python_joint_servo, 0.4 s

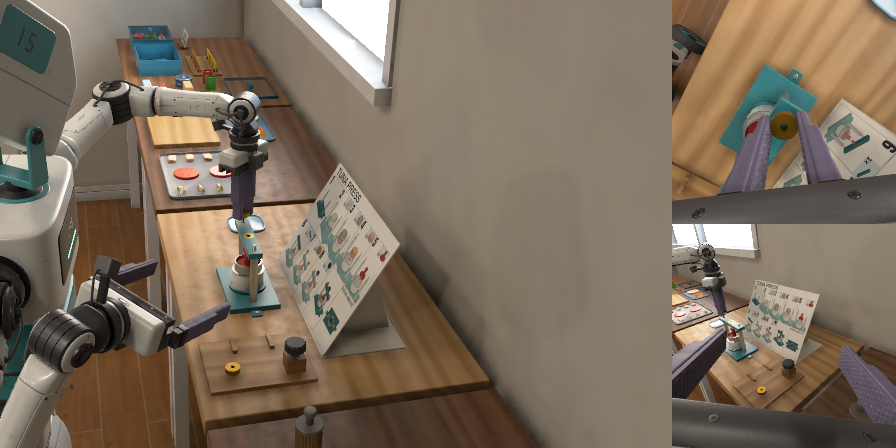R joints -1 55 53 133 -59 76 -2, 346 -249 1255, 56 80 -23, 77 -60 -21, 128. L joints 118 65 -114 86 -79 93 158, 472 440 1039, 0 0 -100, 65 76 0, 29. Torso joints 394. Base. Camera 368 -1322 1926, 16 87 -46, 99 -15 6
right.servo_j([-0.010, 0.968, 0.929, 2.325, -1.025, 1.334, -0.027])
right.gripper.move(0.128)
left.servo_j([2.065, 1.140, -1.996, 1.496, -1.372, 1.619, 2.752])
left.gripper.move(0.029)
torso.move(0.394)
base.move(0.000, 0.000, 0.000)

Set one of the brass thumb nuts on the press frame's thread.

right.servo_j([-0.010, 0.968, 0.927, 2.324, -1.026, 1.333, -0.028])
left.servo_j([2.045, 1.144, -2.000, 1.502, -1.379, 1.595, 2.754])
left.gripper.move(0.000)
